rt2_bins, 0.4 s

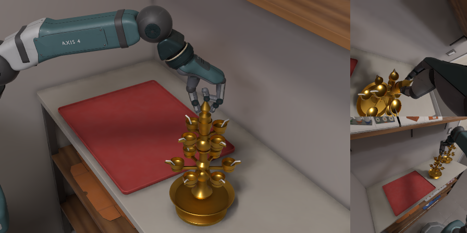R 570 -355 313, 0 0 -100, 81 -59 0, 8, tips 14 30 125, 16 61 125, 7 44 70. Base. Camera -29 -1129 930, 46 70 -55, 83 -55 0

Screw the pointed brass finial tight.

0 128 128 128 128 128 128 214 123 112 132 128 144 132 128 128 128 128 128 128
